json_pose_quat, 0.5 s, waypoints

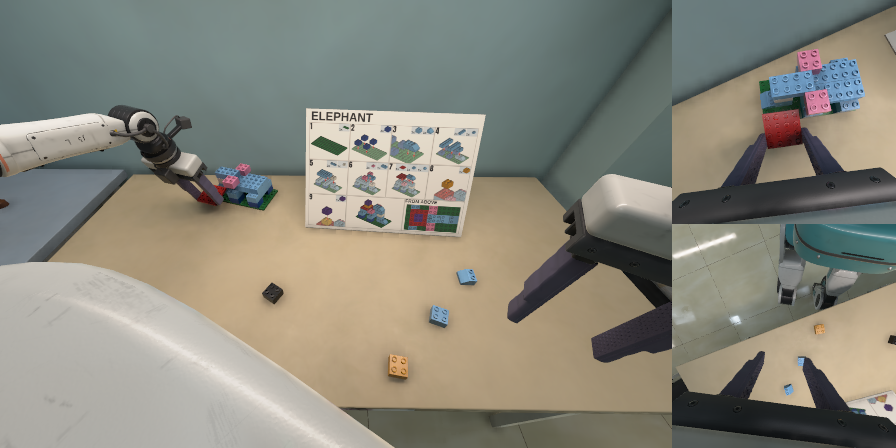R 350 -120 233, 0 0 -100, 0 100 0, 70. L 424 633 43, 29 7 -96, 22 -98 0, 63. Base. Head 30 47. Camera 139 40 503, 60 34 -73, 50 -87 0
{"right": {"position": [0.350, -0.120, 0.233], "rotation": [0.000, 0.000, -1.000, -0.001], "gripper": 0.070}, "left": {"position": [0.424, 0.633, 0.043], "rotation": [0.018, -0.983, -0.110, -0.149], "gripper": 0.063}, "base": [0.000, 0.000, 0.000], "head": [0.524, 0.813]}

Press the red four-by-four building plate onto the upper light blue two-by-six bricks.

{"right": {"position": [0.349, -0.120, 0.233], "rotation": [0.000, 0.000, -1.000, 0.000]}, "left": {"position": [0.411, 0.603, 0.116], "rotation": [0.012, -0.938, -0.329, -0.111], "gripper": 0.053}}
